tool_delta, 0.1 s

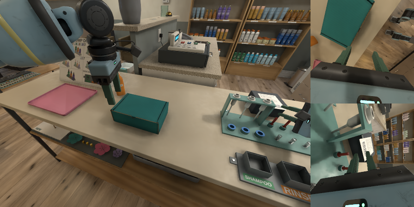R 535 337 372, 5 40 92, 13 -91 39, 22. L -135 227 335, 1 100 1, -3 1 -100, 64. Base. Camera 1224, 0 62 78, 100 0 0

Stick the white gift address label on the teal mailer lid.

R499500512500500500500 L500501500 B500500500
